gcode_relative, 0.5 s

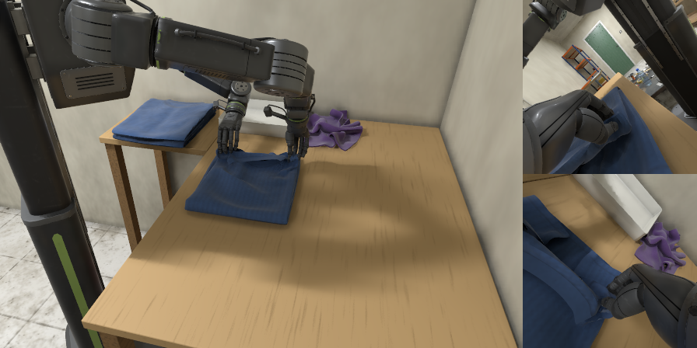R 531 -95 52, -24 -28 -93, 61 70 -37, 0, tips 14 37 102, 18 50 106, 4 49 105, -10 42 102, -23 44 92. L 376 39 53, -24 -29 -93, 60 70 -38, 0, tips 15 -39 101, 19 -52 106, 4 -50 105, -11 -45 102, -23 -46 91. Base. Camera -7 -906 612, 40 74 -54, 88 -47 0

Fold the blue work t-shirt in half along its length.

T1 G91 G1 X0.8 Y1.5 Z-3.9
T2 G91 G1 X1.4 Y0.5 Z-5.5
